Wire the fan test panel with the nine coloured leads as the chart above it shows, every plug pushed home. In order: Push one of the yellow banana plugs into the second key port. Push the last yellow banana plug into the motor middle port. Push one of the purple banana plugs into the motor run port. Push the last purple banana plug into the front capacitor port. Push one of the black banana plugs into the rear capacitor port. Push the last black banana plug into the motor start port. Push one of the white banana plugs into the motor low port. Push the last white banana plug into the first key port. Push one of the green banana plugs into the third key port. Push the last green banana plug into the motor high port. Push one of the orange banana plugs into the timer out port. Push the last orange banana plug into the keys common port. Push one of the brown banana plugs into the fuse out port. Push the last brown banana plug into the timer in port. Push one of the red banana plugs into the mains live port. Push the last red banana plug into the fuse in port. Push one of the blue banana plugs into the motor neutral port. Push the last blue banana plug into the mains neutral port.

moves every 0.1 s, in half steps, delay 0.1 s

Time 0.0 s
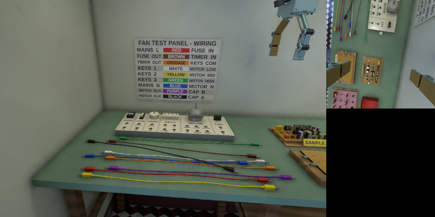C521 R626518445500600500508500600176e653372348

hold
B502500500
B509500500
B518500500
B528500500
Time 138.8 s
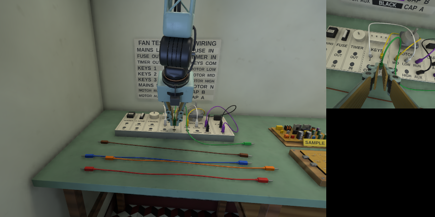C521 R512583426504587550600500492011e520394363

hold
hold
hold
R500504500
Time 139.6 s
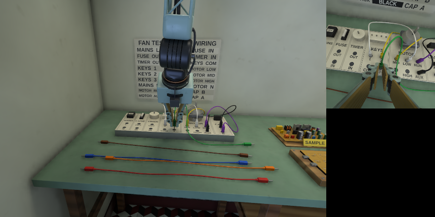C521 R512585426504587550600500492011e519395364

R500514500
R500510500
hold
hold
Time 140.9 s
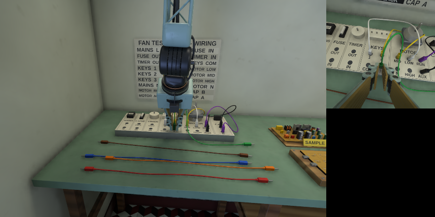C521 R512589426504586551600500492011e517399366

R501522506
hold
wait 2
R500514504
R499506503
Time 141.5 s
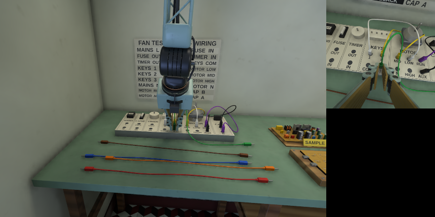C521 R512589426504586551600500492011e517400366

R501502502
R500498500
hold
hold
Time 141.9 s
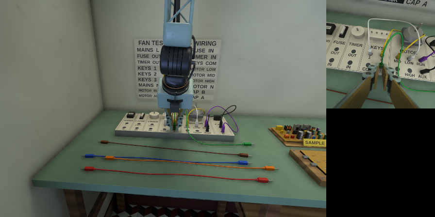C521 R512589426503586550600500492011e518399366

R499508503
R500518504
R500524504
R501528506
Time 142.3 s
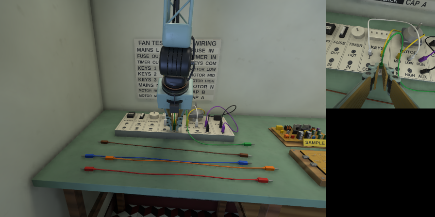C521 R512589426504586551600500492011e517400366

hold
hold
hold
hold
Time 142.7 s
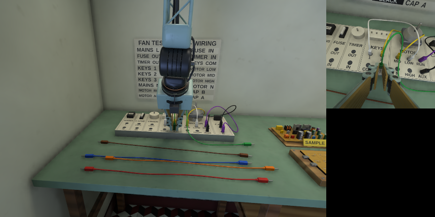C521 R512589426504586552600500492011e517400366

R500518504
R499510503
R499506503
R501504502
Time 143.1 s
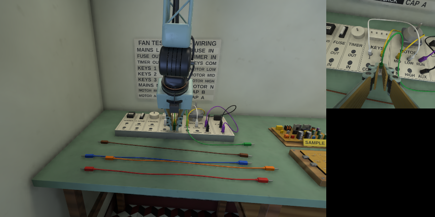C521 R512589426504586550600500492011e517400366

hold
hold
R500504500500500500510
R500504500500500500509
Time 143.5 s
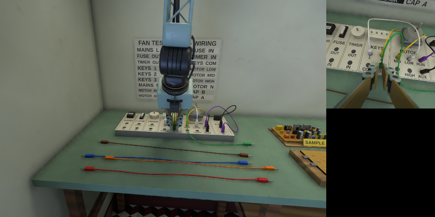C521 R512589426504586550600500492011e517399366

hold
hold
R500500500
hold
R498492496
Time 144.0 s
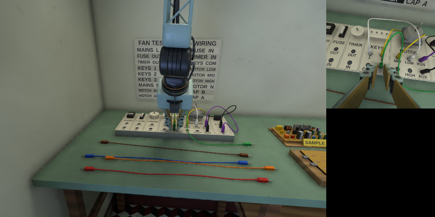C521 R512589426504586550600500492020e517400366

R499478487
R497454473498498501500
R496430460
R496420456494490502500
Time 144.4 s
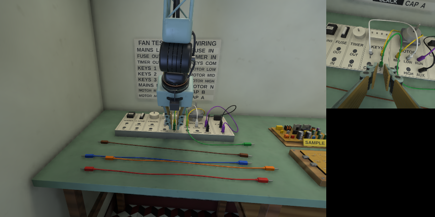C521 R511585423504587550600500493020e518395363

R494424457486478504500
R505434461480470504500
R521444463477466503500
R540460467476466500500
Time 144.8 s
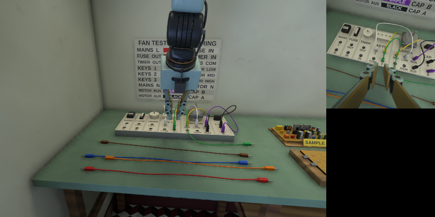C521 R511569414496590544600502505020e527378353

R555482476473466494500
R561498485474468490500
R561508489477468486500
R556512493478468485500
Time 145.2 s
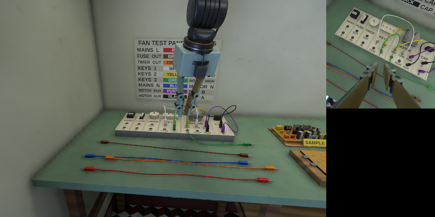C521 R521564409491596527596501529020e542371351

R554514494481470482500
R553516497482470479500
R549514497483470477500
R545512498485470476500
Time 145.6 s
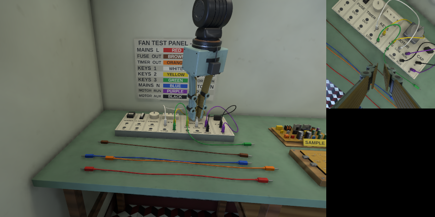C521 R532566407498599513587496550020e547373355

R543512499487470475500
R540512498488472472500
R539512499488472472500
R537512499490472472500
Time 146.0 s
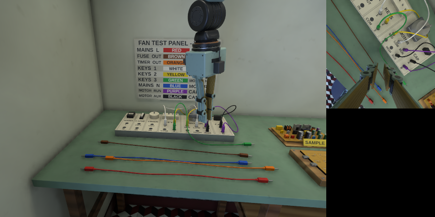C521 R541569407512599504572489568020e545377359

R538510497490472472500
R536510498491472469500
R534510498491472469500
R534510498491472469500
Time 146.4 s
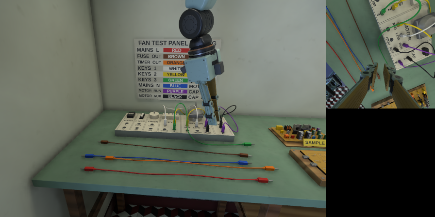C521 R549571406529596500554483582020e540382362

R532512497491472469500
R532514499491472469500
R532516497491472469500
R530518498493472468500
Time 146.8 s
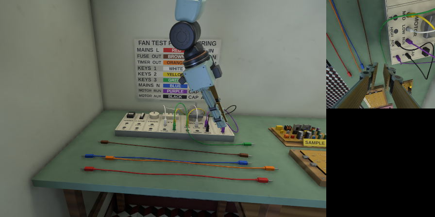C521 R556573406547588502533480592020e532389365

R528520499493472468500
R525522498491472469500
R525524498491472469500
R524528500492470471500
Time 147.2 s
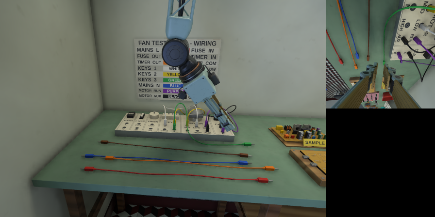C521 R562577405563577507511482598020e523399369

R522530499492470471500
R517534499492470471500
R513538499492470471500
R509540501493470473500
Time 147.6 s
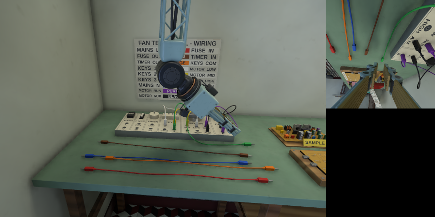C521 R567582406575564516488489599020e514412373

R507542501493470473500
R503542501493474479500
R502540499497484488500
R502528499
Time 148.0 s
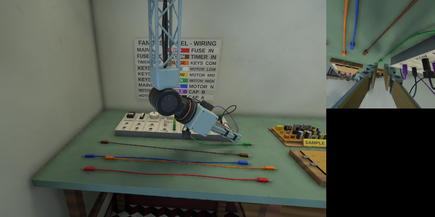C521 R568591406581551528467499594020e504429376

hold
R499502498
hold
hold
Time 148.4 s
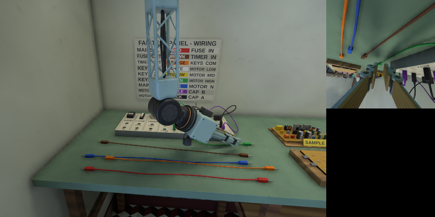C521 R569594406581550531465500594020e502434377

R515500504500498500507
R533500510
R555502516500496500500
R563502521500494500500
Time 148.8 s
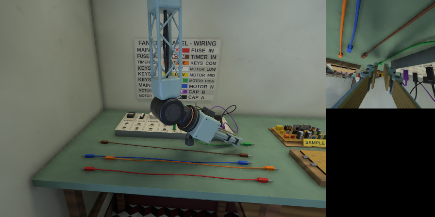C521 R572594407581550531464500593020e504434379

R561510520500492500500
R548520514500494500500
R527522506
R510520502
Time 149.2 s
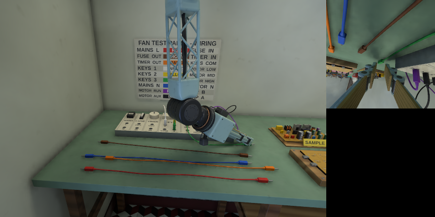C521 R584596411579550534460500592027e515436385

R500514500
R498510501
R500504500
hold
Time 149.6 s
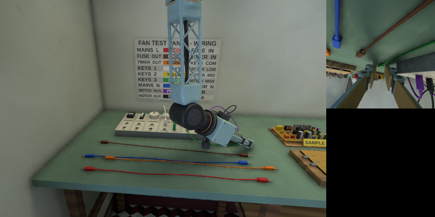C521 R585599411579550535460500592027e515439386

R500504500500500500490
R500504500500500500490
R500504500498500501490
R500502500499498503490
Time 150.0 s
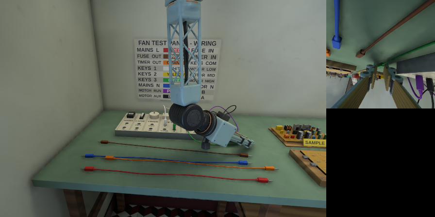C521 R585599411580549535460500592017e515440386

R500502500501498502491
R500502500500500500488
R500502500
hold
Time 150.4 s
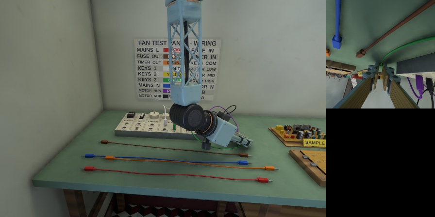C521 R585599411579550535459500591011e515440386

hold
hold
R500484500
R497462497501502502500
R483432492504510509500
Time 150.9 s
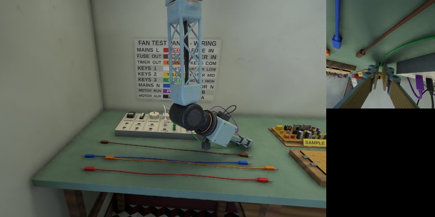C521 R585598411579549535459500591011e515439386

R470412487504518515500
R458402483507524521500
R451404482508528523500
R453408487509528527500
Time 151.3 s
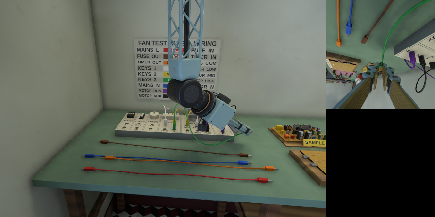C521 R580582409577556530468492595011e517417377

R458414494509528527500
R468424501512526528500
R472434506511524526500
R479444507509520522500
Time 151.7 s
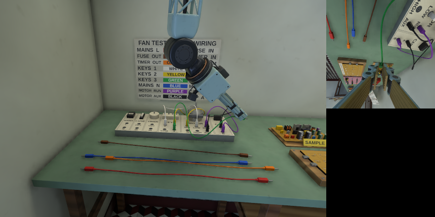C521 R571564407570568522489481597011e524392364

R482450508509518520500
R481446511509520522500
R479438511512522528500
R477432512513524531500
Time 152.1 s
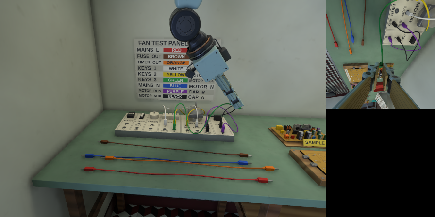C521 R566553408562577518506473596011e532378355

R477432512513524531500
R475432513513524531500
R478432514513522531500
R476430515516522532500
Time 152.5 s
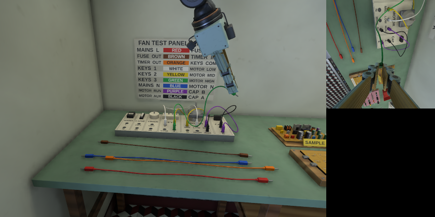C521 R561539411547587516528468591011e544363343

R476430515516522532500
R475430513516520532500
R476430515516520532500
R475434522518520531500
